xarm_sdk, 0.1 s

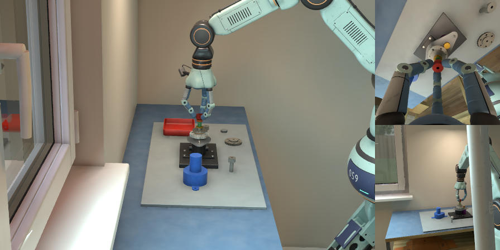R 500 -228 158, 0 0 -100, -99 16 0, 21, tips 0 -18 146, 16 9 147, -16 8 146. Base. Camera 1174 1484 781, -33 -88 -34, -94 34 3
arm.set_servo_cartesian([499.9, -228.3, 157.5, -179.9, -0.3, -99.0])
arm.set_gripper_position(125)
arm.move_thumb(0.0, -18.3, 146.1)
arm.move_index(16.4, 9.4, 146.8)
arm.move_middle(-16.1, 8.4, 146.2)
base.move(0.0, 0.0, 0.0)

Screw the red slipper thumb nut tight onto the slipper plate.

arm.set_servo_cartesian([499.8, -228.2, 155.4, -179.9, -0.3, -73.5])
arm.set_gripper_position(163)
arm.move_thumb(0.0, -21.2, 146.0)
arm.move_index(18.4, 10.7, 146.7)
arm.move_middle(-18.3, 10.1, 146.1)
base.move(0.0, 0.1, 0.0)
